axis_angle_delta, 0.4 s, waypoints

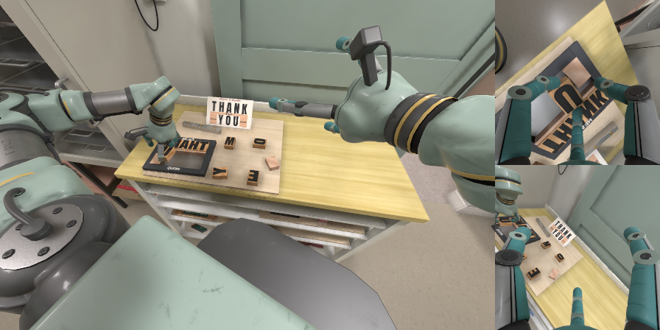R 413 81 379, 60 74 -29, 78 -63 0, 142, tips 0 -82 147, 71 41 147, -71 41 147. L 333 536 86, -9 38 -92, -22 89 39, 59, tips 0 37 146, 33 -19 147, -32 -19 147. Base. Camera 91 40 546, 55 32 -77, 50 -87 0

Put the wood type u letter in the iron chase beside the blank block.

right position: 0.0 0.0 0.0; rotation: 0.80 -0.60 -0.06 0.1
left position: -0.3 0.2 -0.8; rotation: 0.04 0.06 1.00 5.3; gripper: 4.3; thumb: 0.0 0.0 0.0; index: -1.0 0.3 -0.2; middle: 0.9 0.3 -0.2
base: 0.0 0.1 0.0
